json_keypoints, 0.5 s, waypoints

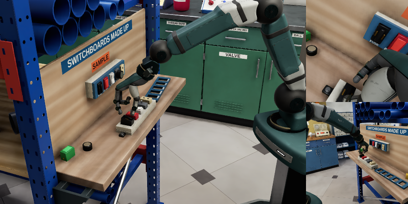R 622 -146 931, 14 28 -95, 75 -66 -8, 17, tips 15 24 124, 15 69 125, 7 43 74. Base. Camera 910 936 1551, -30 -83 -47, -94 34 -1
{"arm": {"points": [604.9, -178.7, 1044.7, 608.3, -133.3, 932.1, 635.9, -157.8, 929.2], "thumb": [15.1, 24.3, 124.1], "index": [15.5, 69.2, 125.0], "middle": [6.6, 43.4, 74.4]}, "base": [0.0, 0.0, 0.000]}

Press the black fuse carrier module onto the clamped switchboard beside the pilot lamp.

{"arm": {"points": [593.4, -173.4, 1032.5, 613.0, -136.1, 919.7, 628.0, -149.3, 919.7], "thumb": [15.3, 28.3, 124.1], "index": [15.6, 64.9, 125.1], "middle": [5.6, 43.4, 74.4]}}
